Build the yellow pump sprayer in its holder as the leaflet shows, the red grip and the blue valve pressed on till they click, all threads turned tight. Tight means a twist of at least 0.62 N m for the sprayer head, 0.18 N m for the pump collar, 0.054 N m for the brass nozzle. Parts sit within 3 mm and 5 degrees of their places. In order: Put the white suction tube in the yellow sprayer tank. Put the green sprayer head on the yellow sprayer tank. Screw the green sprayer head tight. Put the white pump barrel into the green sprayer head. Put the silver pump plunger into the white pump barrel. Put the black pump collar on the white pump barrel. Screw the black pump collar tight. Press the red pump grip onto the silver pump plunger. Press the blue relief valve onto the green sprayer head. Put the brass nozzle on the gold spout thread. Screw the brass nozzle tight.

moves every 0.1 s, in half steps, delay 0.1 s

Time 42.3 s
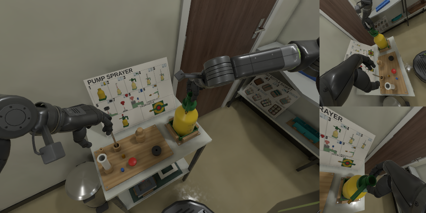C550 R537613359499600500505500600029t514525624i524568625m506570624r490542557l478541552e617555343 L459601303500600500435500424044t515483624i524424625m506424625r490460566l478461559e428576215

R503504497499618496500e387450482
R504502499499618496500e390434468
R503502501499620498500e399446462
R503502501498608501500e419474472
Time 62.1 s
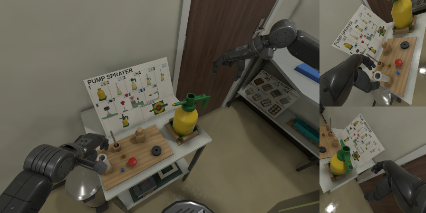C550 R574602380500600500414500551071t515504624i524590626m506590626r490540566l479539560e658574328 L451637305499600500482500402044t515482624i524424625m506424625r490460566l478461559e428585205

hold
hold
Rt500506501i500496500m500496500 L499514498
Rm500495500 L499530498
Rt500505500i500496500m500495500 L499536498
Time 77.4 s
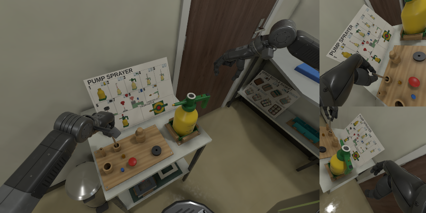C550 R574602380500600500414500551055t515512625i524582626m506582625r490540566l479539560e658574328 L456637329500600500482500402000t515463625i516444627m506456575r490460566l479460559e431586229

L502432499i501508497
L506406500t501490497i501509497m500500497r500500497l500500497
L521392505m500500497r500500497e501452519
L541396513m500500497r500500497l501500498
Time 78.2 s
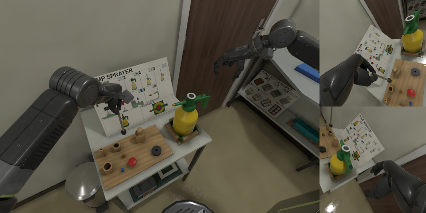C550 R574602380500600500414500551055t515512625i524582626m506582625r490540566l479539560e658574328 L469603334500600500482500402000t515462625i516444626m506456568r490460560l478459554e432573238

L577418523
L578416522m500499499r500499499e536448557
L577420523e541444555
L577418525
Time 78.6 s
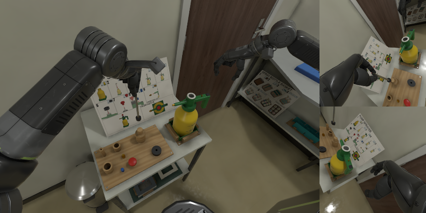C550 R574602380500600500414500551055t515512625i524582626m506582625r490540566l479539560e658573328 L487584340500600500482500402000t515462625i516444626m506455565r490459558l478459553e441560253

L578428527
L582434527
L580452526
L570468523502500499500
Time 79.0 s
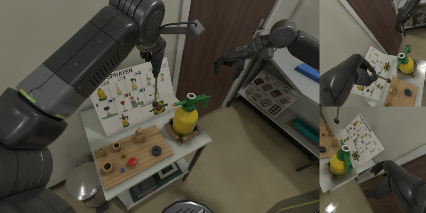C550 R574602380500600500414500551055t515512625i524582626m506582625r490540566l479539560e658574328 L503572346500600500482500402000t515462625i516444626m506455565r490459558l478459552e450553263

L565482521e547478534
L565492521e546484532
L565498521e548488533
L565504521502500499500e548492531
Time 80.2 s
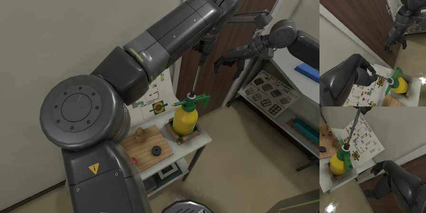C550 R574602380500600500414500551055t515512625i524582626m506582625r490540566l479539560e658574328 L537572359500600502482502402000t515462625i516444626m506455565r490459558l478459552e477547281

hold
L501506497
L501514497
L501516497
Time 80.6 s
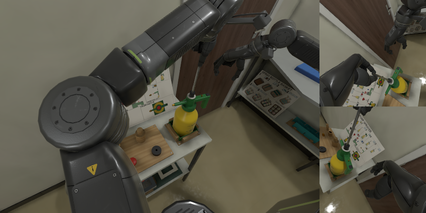C550 R574602380500600500414500551055t515512625i524582626m506582625r490540566l479539560e658574328 L537573359500600502482502402000t515462625i516444626m506455565r490459558l478459552e477547281

L499514498
L499512496
L499512496
hold
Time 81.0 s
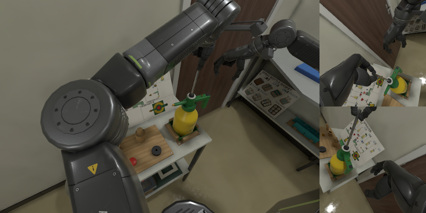C550 R574602380500600500414500551055t515512625i524582626m506582625r490540566l479539560e658574328 L537576359500600502482502402000t515462625i516444626m506455565r490459558l478459552e476549281

Lt502491497r499499499
L499498496
hold
hold
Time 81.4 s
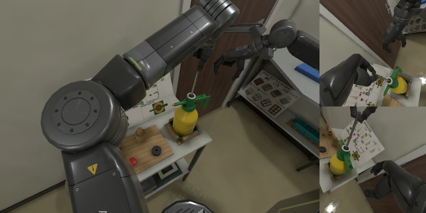C550 R574602380500600500414500551055t515512625i524582626m506582625r490540566l479539560e658574328 L537577359500600502482502402000t515462625i516444626m506455565r490458557l478459552e476550281

L499514496
L498534494
L496550495e487522500
L497556497501500497500e487522500
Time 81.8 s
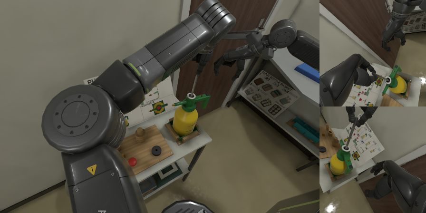C550 R574602380500600500414500551055t515512625i524582626m506582625r490540566l479539560e658574328 L537582359500600502482502402000t515462625i516444626m506455565r489458557l478459552e475552281

L499562496e488530502
L498562494
L499558496
L499554496
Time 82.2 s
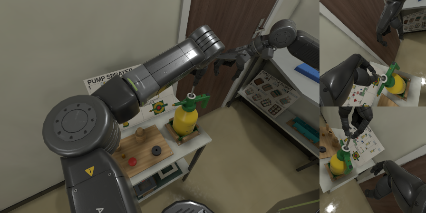C550 R574602380500600500414500551055t515512625i524582626m506582625r490540566l479539560e658574328 L536597359501600503482503402000t515462625i516444626m506455565r489458557l478459552e471559281

L499542496
L499528496
L499518496
L501516496
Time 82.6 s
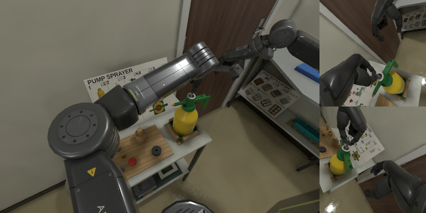C550 R574602380500600500414500551055t515512625i524582626m506582625r490540566l479539560e658574328 L536604359501600503482503402000t515462625i516444626m506455565r489458557l478459552e470563282

L499510498
L499502498
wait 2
Lt501496499i501505499
Lt500499500i500501500
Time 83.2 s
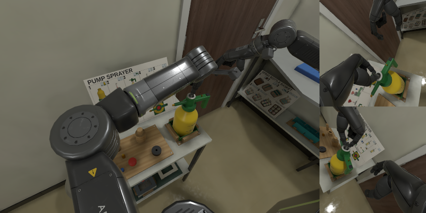C550 R574602380500600500414500551055t515512625i524582626m506582625r490540566l479539560e658574328 L536606359501600503482503402000t515463625i516444627m506455565r489458557l478459552e470564282

Lt500501500i500499500
Lt500502500i500499500
Li500498499
Lt500503500i499497500
Lt500506499i499493499m500501503r500501502l500500502
Lt500505500m500501505r500501504l500500503
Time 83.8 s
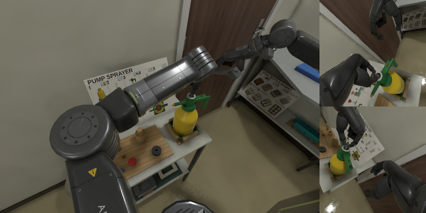C550 R574602380500600500414500551055t515512625i524582626m506582625r490540566l479539560e658574328 L536606359501600503482503402003t515466625i516441626m506455565r490458557l478458552e470564282

Lt500503500i500497500m500499504l501502505
Li500499500m500499504l500501503
L499488496m500500502r500500502
L499468496m500500502r500500502l500500502
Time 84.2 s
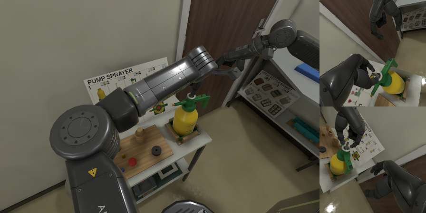C550 R574602380500600500414500551055t515512625i524582626m506582625r490540566l479539560e658574328 L536606359501600503482503402010t515470625i515436626m506455570r490459561l478460557e470564282

R492492490 L495450493m500500502
R477486477 L488442490500502500500r500500502e494464489
R456478461 L468452476500506500500r500500502l501501501e473474480
R437468444502500499500 L442474457500510500500m500501501e444492463
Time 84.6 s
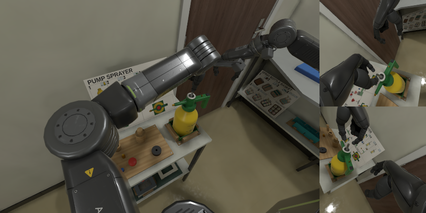C550 R571600377500600500414500551055t515512625i524582626m506582625r490540566l479539560e656573330 L535596358501600503481503402009t515470625i516436626m507455573r490459564l478460559e468558279

R425464436 L419492442500514500500r500501501
R419464430 L411502437500516500500m500501501r500501501
R419468430e452478531 L412506434498518501500
R420472433500502500500 L415508435498518501500
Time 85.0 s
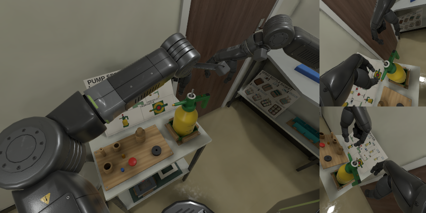C550 R558595366500600500414500551055t515512625i524582626m506582625r490540566l479539560e650571334 L521595348501600503473503404009t515470625i516436626m507456574r490460565l479461560e455560270

R421480435 L415508437498518501500
R415488435500504500500 L413506438498518501500e439518420
R411496437500504500500 L413506436498516501500e447516419
R409500438500504500500 L410506435498516501500e452518415
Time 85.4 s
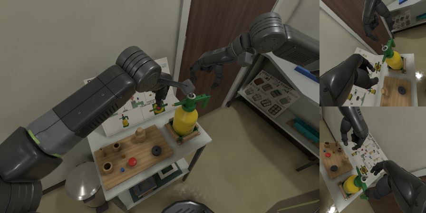C550 R541591353500600500415500552055t515512625i524582626m506582625r490540566l479539560e636566340 L503597335501600502460502408009t515470625i516436626m507457574r490460566l479461560e441565254

R410506439500504500500 L413508436498516501500e458522415
R408510442500506500500 L413506436498518501500e464520413
R414520444501506502500 L415506437498518501500e472518419
R418534445501506502500 L413506438498516501500e477518421
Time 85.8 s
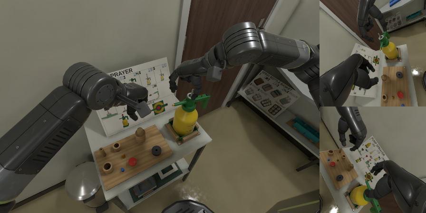C550 R521592340501600500417500555055t515512625i524582626m506582625r490540566l479539560e616563345 L484598322501600501450502414009t515470625i516436626m507457574r490460566l479461560e432569236

R429552451500506500500 L413506438498516501500e484514423
R445574460500506500500 L418506439498516501500
R464584471501506502500 L432502448498514501500
R484606478498506501500 L449510461498512501500
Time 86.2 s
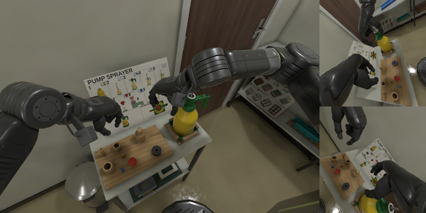C550 R505605330501600501419500559055t515512625i524582626m506582625r490540566l479539560e597568345 L464600307501600501439501421009t515470625i516436626m507457574r490460566l479461560e428573216

R494602489501506502500 L471500479
R499604492501506502500 L490498491498504501500
R499604492
R499606492500504500500e492558495
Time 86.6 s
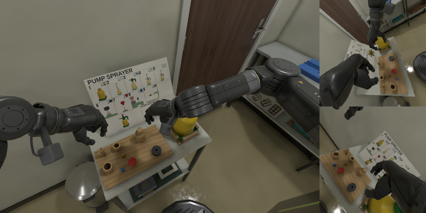C550 R503624327500600500422500562055t515512625i524582626m506582625r490540566l479539560e595578345 L458601303501600500435501424009t515470625i516436626m507457574r490460566l479461560e428574213

R500602494500504500500e491554493
R500596494501504502500e495554491
R501588496e498552488 Le499492498
R503588497e497550486
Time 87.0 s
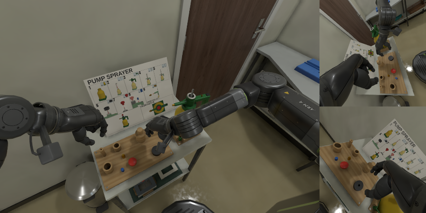C550 R502649326500600500424500565055t515512625i524582626m506582625r490540566l479539560e593592343 L458601303501600500435500424009t515470625i516436626m507457574r490460566l479461560e428574214

R504578499500500500500
R504560499
R502538499
hold
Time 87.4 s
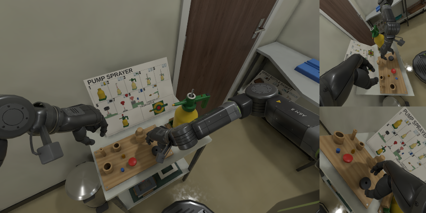C550 R502663326500600500424500565055t515512625i524582626m506582625r490540566l479539560e593599341 L458601303501600500435500424009t515470625i516436626m507457574r490460566l479461560e428573214

hold
hold
R504498501
hold
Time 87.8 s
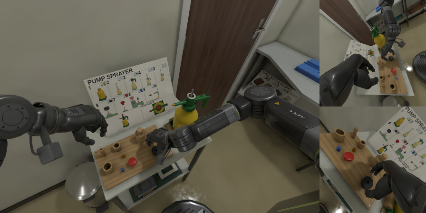C550 R502665326500600500424500565055t515512625i524582626m506582625r490540566l479539560e593600340 L458601303501600500435500424009t515470625i516436626m507457574r490460566l479461560e428573214

L506498500
L507498502
hold
hold
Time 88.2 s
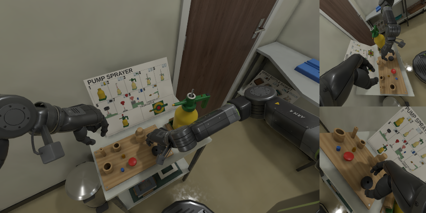C550 R502665326500600500424500565055t515512625i524582626m506582625r490540566l479539560e593600340 L459601303501600500435500424009t515470625i516436626m507457574r490460566l479461560e428573214

hold
Li500499500
Lt500508502i500489502m499499510
Lt500523502i502475502m498490530
Lt500535500i505467500m497462546
Lt500532496i505472497m499443537
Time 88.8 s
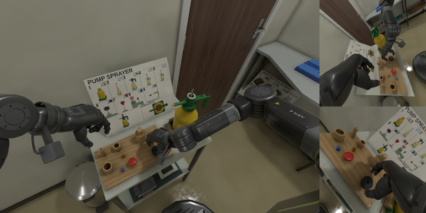C550 R502665326500600500424500565055t515512625i524582626m506582625r490540566l479539560e593600340 L459601303501600500435500424049t515492627i518411628m504445608r490460566l479461560e428573214

Lt500520496i506483496m502456517
Li504493498m503474502
Lm502489500
hold
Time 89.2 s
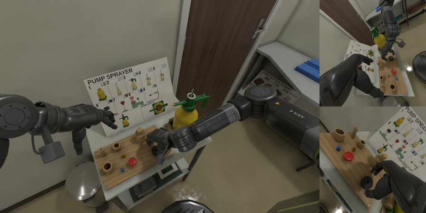C550 R502665326500600500424500565055t515512625i524582626m506582625r490540566l479539560e593600340 L459601303501600500435500424096t515512623i523396625m506396625r490460566l479461560e428573214

hold
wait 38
R503512501 Lt500496501i500501500m500501500
R503528501 Lt500488502i500507501m500506500
R504534501 Lt500484501i500511501m500512500
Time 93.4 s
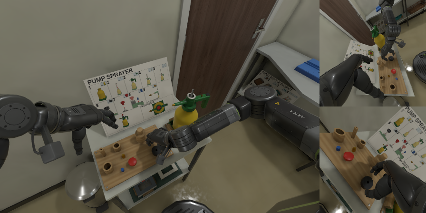C550 R502666326500600500424500565055t515512625i524582626m506582625r490540566l479539560e593601340 L459601303501600500435500424096t515511623i524395625m507394625r490460566l479461560e428573214

R503530501 Lt500487500i500508499m500512500
R502518499 Lt500490500m500512500
Lt500493500i500507499m500512500
Lt500491500i500511500m500512500
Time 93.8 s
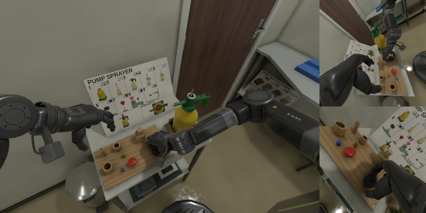C550 R502672326500600500424500565055t515512625i524582626m506582625r490540566l479539560e593605339 L459601303501600500435500424068t515493624i523408625m506411625r490460566l479461560e428573214

Lt500494500i500512500m500505500
Lt500496500i500505500m500505500
Lt500501500i501500500m500501500
Lt500496500i500501500m500504499r500500499l500500499
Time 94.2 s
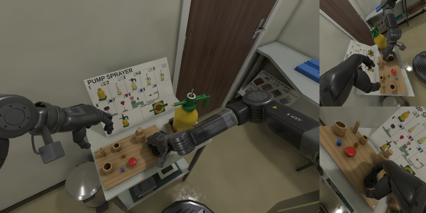C550 R502672326500600500424500565055t515512625i524582626m506582625r490540566l479539560e593605339 L459601303501600500435500424052t515486624i524419625m506420625r490460566l479461559e428573214

R504496501 Lt500499500i500502500m500501500r500500501l501500500
Lt500497500m500502500r501500500
Lt500501500m500500501r500500501l500500501
R502498499
Lt500501500m500499500
hold
Rt500504500i500495500m500495500
hold
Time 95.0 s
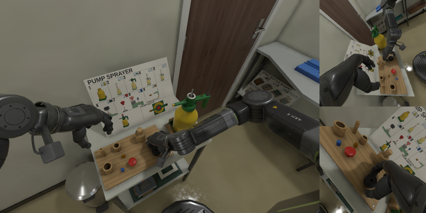C550 R502672326500600500424500565055t515512625i524582626m506582625r490540566l479539560e593605339 L459601303501600500435500424049t515485624i524421625m506421626r490460566l478461560e428573214

Rt500505500i500495500m500495500
Rt500504500i500495500m500495500
Rt500504500i500495500m500495500
Rt500504500i500494500m500495500
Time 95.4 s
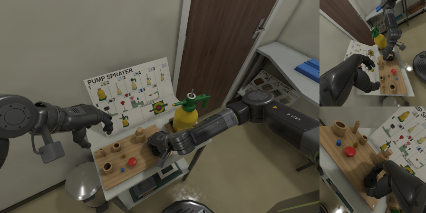C550 R502672326500600500424500565044t515517625i524576626m506576625r490540566l479539560e593605339 L459601303501600500435500424049t515485624i524421625m506421626r490460566l478461560e428573214

Rt500500499i500499500m500498500
Rt500507498i500497499m500498499l500500499
Rt501515497i499495498m500495498r500500497l500500498
Rt501519496i499492498m500493497l501500497
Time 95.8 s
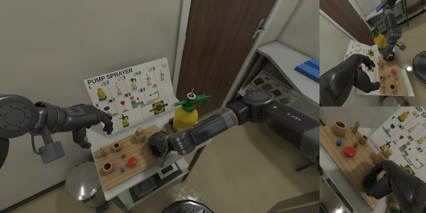C550 R502672326500600500424500565041t515517624i524573626m506573625r490540566l479539559e593605339 L459601303501600500435500424049t515485624i524421625m506421626r490460566l478461560e428573214

R502486499t501518497i499491499m500492498r500500497e498488505
R502466499r500500497l501501497e499478509
R503440501r500500497e500466513
R504412501500498500500r500500497l500500498e504452518
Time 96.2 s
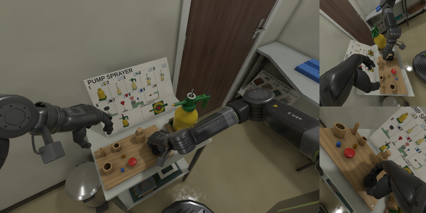C550 R502669326500600500424500565039t515520624i524573626m506573625r490540562l479539556e593602339 L459601303501600500435500424049t515485624i524421625m506421626r490460566l478461560e428574214

R505396502500492500500r500500497l500500498e509440520
R507392506500484500500e518434519
R507390512500476500500e526428518
R510394516498472501500r500501498l500501498e531430514
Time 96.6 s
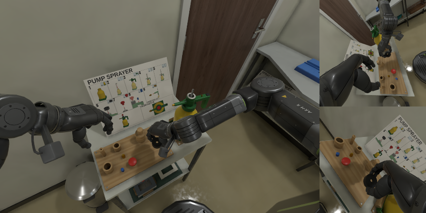C550 R503647327500600501419499559038t515520624i524573626m506573625r491540558l479540553e597587344 L459601303501600500435500424049t515485624i524421625m506421626r490460566l478461560e428573214

R510392516498470501500
R510390516500468500500
R510392516500468500500r499501499l500501499
R510394516500470500500
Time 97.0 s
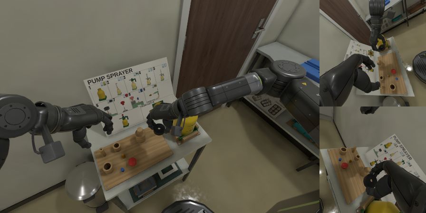C550 R504627330500600500409500542038t515520624i524573626m506573625r491541557l479541551e602577346 L459601303501600500435500424049t515485624i524421625m506421626r490460566l478461560e428573214

R516394520500466500500
R524398525500462500500r500502500
R539410537500456500500
R555434546499450498500
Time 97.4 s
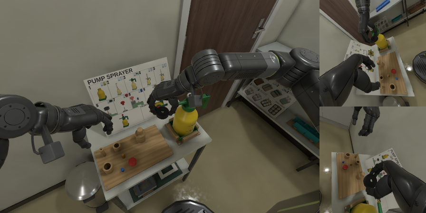C550 R508603335500600501401499515038t515520624i524573626m506573625r490542556l478541551e610566346 L459601303501600500435500424049t515485624i524421625m506421626r490460566l478461560e428573214

R569458556498446501500
R580482560498446501500e545516496
R585498565500446500500
R585504563500448500500
